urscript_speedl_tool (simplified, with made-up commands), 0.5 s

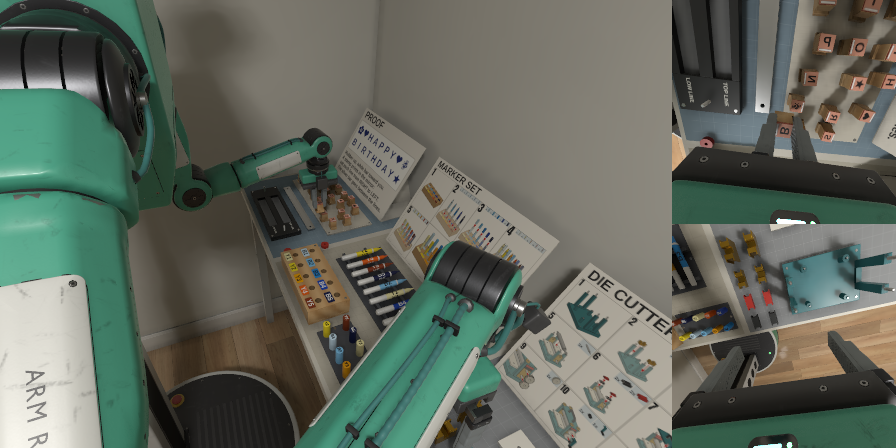R 136 473 263, 0 100 0, 34 0 -94, 110. L -48 661 1015, 1 100 1, 94 -1 34, 19. Base. Camera 740, 1 59 81, 100 -1 0

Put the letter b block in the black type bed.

right: speedl(in_tool([0.001, 0.000, 0.000, 0.00, 0.00, 0.00]), a=5)
right: rq_move(0)
left: speedl(in_tool([0.058, -0.240, 0.010, 0.00, -0.01, -0.06]), a=5)
left: rq_move(255)
set_base([0.000, 0.000, 0.000])
